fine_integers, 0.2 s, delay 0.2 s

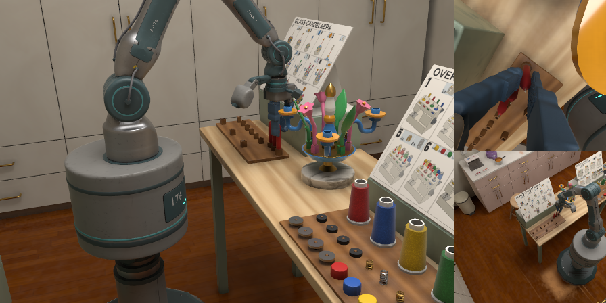R 401 257 851, 0 -1 -100, -57 -82 1, 15. Base. Camera 735 -1112 1330, -32 88 -36, 94 33 -5
40064,25674,85123,29880,-9410,-31,1458,0,0,0

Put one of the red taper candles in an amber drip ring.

42310,26543,92246,29434,-9521,-57,829,7,10,0
